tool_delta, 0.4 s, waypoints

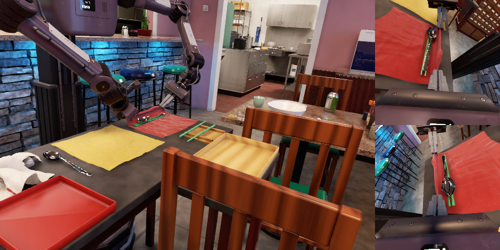R -199 339 1034, 17 61 78, 79 39 -48, 2. L -88 338 1218, -61 60 -52, -79 -39 48, 2. Base. Camera 379, 3 33 94, 100 -8 0

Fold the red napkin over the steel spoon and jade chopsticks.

R506514495515498517498 L506486496484497483498 B500500500
